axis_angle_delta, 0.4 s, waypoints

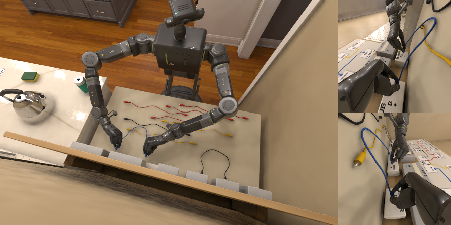R 653 -246 56, 77 16 -62, 7 94 33, 2, tips 13 34 124, 16 58 126, 6 44 68, -10 41 60, -22 40 55. L 652 -59 55, 78 -27 -56, -7 86 -51, 2, tips 13 -34 125, 16 -57 126, 6 -44 68, -10 -42 61, -22 -40 55. Base. Camera 783 148 1013, -39 -13 -91, -24 97 -4

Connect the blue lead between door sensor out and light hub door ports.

right position: 1.2 0.1 -0.9; rotation: 0.18 -0.11 0.98 5.0; gripper: 0.0; thumb: 0.1 0.5 -0.1; index: 0.0 -0.4 -0.1; middle: 0.0 0.0 0.0; ring: 0.0 0.0 0.0; little: 0.0 0.0 0.0
left position: 1.3 0.0 -1.0; rotation: 0.80 0.03 -0.60 7.1; gripper: 0.0; thumb: 0.1 -0.6 -0.2; index: 0.1 0.7 -0.2; middle: 0.0 0.0 0.0; ring: 0.0 0.0 0.0; little: 0.0 0.0 0.0
base: 0.0 0.0 0.0
